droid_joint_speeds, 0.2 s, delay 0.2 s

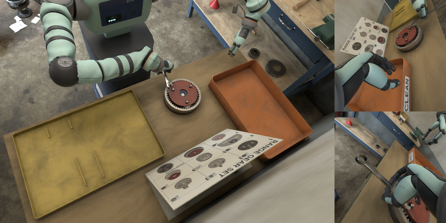R joints 98 37 -88 113 95 -44 29, 355 89 68, -10 2 -99, 12 99 1, 3, tips 15 27 90, 15 48 92, 6 38 52. L joints 53 112 -50 110 149 -59 -29, 430 387 168, 1 0 -100, -64 77 0, 20, tips 12 -23 104, 20 -55 106, 6 -56 105. Torso joints 227. Base. Camera 828 -257 890, -32 29 -90, 47 88 12

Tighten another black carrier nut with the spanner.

[-0.02, -0.04, 0.03, -0.17, 0.23, -0.05, -0.25, 1.00, 0.000, 0.000, 0.000, 0.000, 0.000, 0.000, 0.000, 0.000, 0.000, 0.00, 0.00, 0.00, 0.00, 0.00, 0.00, 0.00, 0.75, 0.000, 0.000, 0.000, 0.000, 0.000, 0.000, 0.000, 0.000, 0.000, 0.000, 0.000, 0.000, 0.00]
